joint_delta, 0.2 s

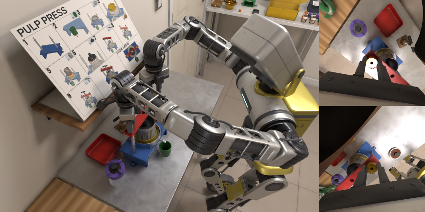R joints 117 28 -98 88 -67 96 -62, 453 -106 255, 0 0 -100, -84 -54 0, 28. L joints 115 9 -107 55 117 -94 46, 543 66 246, 0 0 -100, 5 -100 0, 29. Torso joints 401. Base. Camera 439 612 894, -1 -71 -71, -100 2 -1

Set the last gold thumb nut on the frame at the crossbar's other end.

R495502498505496495502490 L500500500499500500499489 B500500500
